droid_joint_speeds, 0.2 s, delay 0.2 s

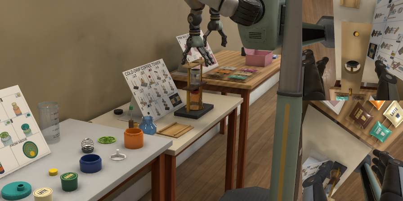R joints 134 65 -135 114 -79 14 -85, 450 -397 330, -1 0 -100, -79 -62 0, 100, tips 0 -59 145, 23 58 147, 0 58 147, -23 57 147. L joints 114 7 -114 112 -62 16 14, 410 -15 286, -2 0 -100, 100 -1 -2, 121, tips 0 69 147, 23 -97 134, 0 -70 148, -23 -95 136. Torso joints 792. Base. Camera -481 2008 732, 48 -83 -29, -87 -50 -1

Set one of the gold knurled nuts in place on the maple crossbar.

[-0.01, 0.00, 0.00, 0.00, 0.01, -0.01, 0.00, 0.20, 0.000, 0.000, 0.000, 0.000, 0.000, 0.000, 0.000, 0.000, 0.000, 0.000, 0.000, 0.000, 0.11, 0.00, -0.01, 0.02, 0.04, 0.09, 0.03, 0.00, 0.000, -0.016, -0.003, 0.000, -0.010, -0.005, 0.000, 0.017, 0.001, 0.000, 0.000, 0.000, 0.005, 0.000, 0.000, 0.00]
